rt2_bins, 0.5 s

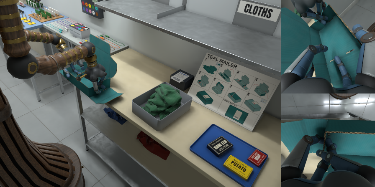R 473 -163 891, 13 -7 -99, 72 69 5, 0, tips 0 -25 176, -33 -9 155, 16 -18 167, 16 12 169. L 497 58 923, 8 -86 -51, -100 -9 0, 169, tips 0 109 177, 15 0 179, -1 -79 180, -46 1 178. Base. Camera -185 -1101 1733, 59 53 -61, 69 -72 4

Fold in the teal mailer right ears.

0 127 128 129 134 131 127 255 128 127 128 130 128 130 127 124 123 128 128 128 128 128 128 128 128 128 52 128 127 128 128 128 128 128 128 128 128 128 128 128 128 128
